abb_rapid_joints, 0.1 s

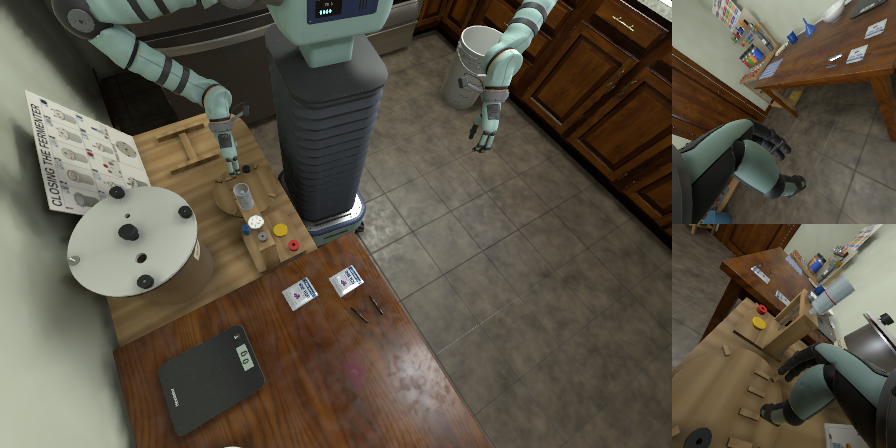R joints -2 89 -75 134 -14 -65 136, 164 -364 86, 0 0 -100, 99 -17 0, 42, tips 12 12 104, 18 67 106, 3 67 105. L joints 63 86 -89 125 49 -44 79, 411 288 224, 0 0 -100, -97 26 0, 32, tips 13 -17 104, 17 -61 105, 3 -62 105. Torso joints 356. Base. Camera 788 -346 868, -38 23 -90, 38 92 7
T_ROB_R: MoveAbsJ [-2.4,88.5,-75.0,133.9,-13.6,-65.4,136.3], vmax, fine, tool0;
T_ROB_R: g_MoveTo 42.3;
T_ROB_R: Set_thumb [12.3,11.9,104.2];
T_ROB_R: Set_index [17.7,66.8,105.5];
T_ROB_R: Set_middle [3.0,67.0,104.9];
T_ROB_L: MoveAbsJ [63.3,86.4,-88.8,125.2,48.8,-44.1,78.6], vmax, fine, tool0;
T_ROB_L: g_MoveTo 32.4;
T_ROB_L: Set_thumb [12.5,-16.7,104.4];
T_ROB_L: Set_index [17.5,-61.4,105.1];
T_ROB_L: Set_middle [3.3,-62.1,105.4];
Set_torso [355.8];
Set_base [0.0,0.0,0.0];

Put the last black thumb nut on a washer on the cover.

T_ROB_R: MoveAbsJ [-6.8,81.3,-77.1,129.1,-19.6,-68.7,138.3], vmax, fine, tool0;
T_ROB_R: g_MoveTo 42.6;
T_ROB_R: Set_thumb [12.5,11.9,104.2];
T_ROB_R: Set_index [17.7,66.7,105.5];
T_ROB_R: Set_middle [3.5,67.5,105.4];
T_ROB_L: MoveAbsJ [63.2,86.4,-88.8,125.1,48.8,-44.1,78.6], vmax, fine, tool0;
T_ROB_L: g_MoveTo 32.8;
T_ROB_L: Set_thumb [12.5,-16.4,103.7];
T_ROB_L: Set_index [17.4,-61.3,105.0];
T_ROB_L: Set_middle [3.3,-62.3,105.4];
Set_base [-0.1,-0.1,0.0];
